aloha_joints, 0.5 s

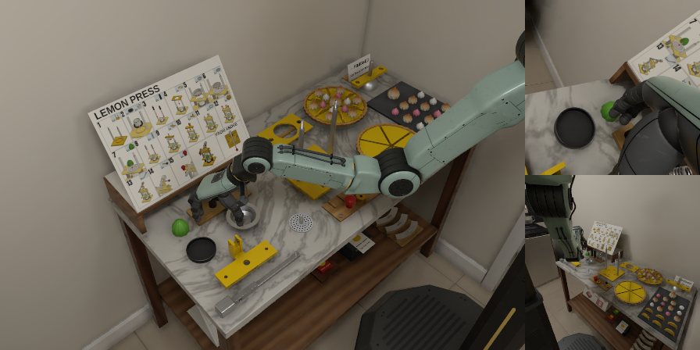R joints -50 32 75 -10 -76 17, 539 519 115, -6 -4 -100, 84 54 -7, 98, tips 20 -3 148, 31 114 150, 8 115 150, -13 49 80. Torso joints 677. Base. Camera -173 969 1116, 54 -46 -71, -66 -75 -1
[-0.866, 0.559, 1.315, -0.166, -1.323, 0.289, 0.85, 0.020, -0.003, 0.148, 0.031, 0.114, 0.150, 0.008, 0.115, 0.150, -0.013, 0.049, 0.080, 0.677, 0.000, 0.000, 0.000]

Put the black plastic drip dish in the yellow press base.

[-0.906, 0.668, 0.938, -0.234, -1.006, 0.399, 0.85, 0.020, -0.003, 0.148, 0.031, 0.115, 0.150, 0.008, 0.115, 0.150, -0.013, 0.049, 0.080, 0.677, 0.000, 0.000, 0.001]
